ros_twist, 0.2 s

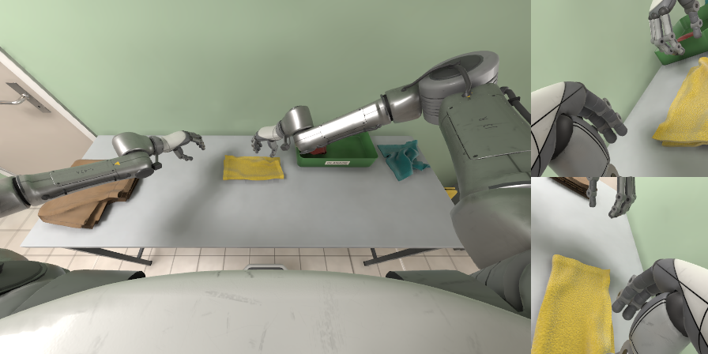R 619 5 917, 2 3 -100, 45 89 4, 49, tips 13 18 134, 25 84 135, 6 84 136, -11 84 132. L 613 295 921, 24 -23 -94, -70 64 -33, 49, tips 13 -18 134, 25 -83 135, 7 -83 135, -12 -85 132. Base. Head 0 57. Camera 125 2 1494, 54 0 -84, 0 -100 0

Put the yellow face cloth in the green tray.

right_twist: {linear: {x: -0.002, y: 0.065, z: -0.044}, angular: {x: 0.00, y: -0.01, z: 0.56}}
right_gripper: {position: 0.049}
right_thumb: {thumb_x: 0.000, thumb_y: 0.000, thumb_z: 0.000}
right_index: {index_x: 0.000, index_y: 0.000, index_z: 0.000}
right_middle: {middle_x: 0.000, middle_y: 0.000, middle_z: 0.000}
right_ring: {ring_x: 0.000, ring_y: 0.000, ring_z: 0.000}
left_twist: {linear: {x: -0.006, y: 0.053, z: -0.005}, angular: {x: -0.15, y: -0.16, z: -0.40}}
left_gripper: {position: 0.049}
left_thumb: {thumb_x: 0.000, thumb_y: 0.000, thumb_z: 0.000}
left_index: {index_x: 0.000, index_y: 0.000, index_z: 0.000}
left_middle: {middle_x: 0.000, middle_y: 0.000, middle_z: 0.000}
left_ring: {ring_x: 0.000, ring_y: 0.000, ring_z: 0.000}
cmd_vel: {linear: {x: 0.000, y: 0.000}, angular: {z: 0.00}}
head: {pan: 0.00, tilt: 0.00}
